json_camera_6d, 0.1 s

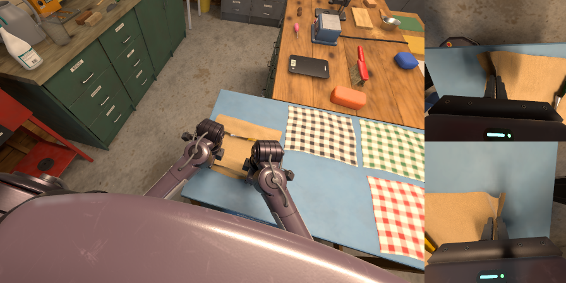R 146 138 647, -1 52 85, -40 78 -48, 9. L -5 81 682, 0 52 85, 40 -78 48, 2. Base. Camera 1519, 0 -52 -86
{"right": {"position": [0.146, 0.138, 0.647], "rotation": [0.918, 0.344, -0.197, -0.397, 0.782, -0.481], "gripper": 0.009}, "left": {"position": [-0.005, 0.081, 0.682], "rotation": [-0.918, -0.341, 0.204, 0.397, -0.783, 0.478], "gripper": 0.002}, "base": [0.000, 0.000, 0.000]}

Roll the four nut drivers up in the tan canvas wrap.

{"right": {"position": [0.147, 0.138, 0.651], "rotation": [0.918, 0.340, -0.204, -0.397, 0.783, -0.479], "gripper": 0.004}, "left": {"position": [-0.005, 0.081, 0.685], "rotation": [-0.918, -0.342, 0.202, 0.397, -0.784, 0.476], "gripper": 0.000}, "base": [0.000, 0.000, 0.000]}
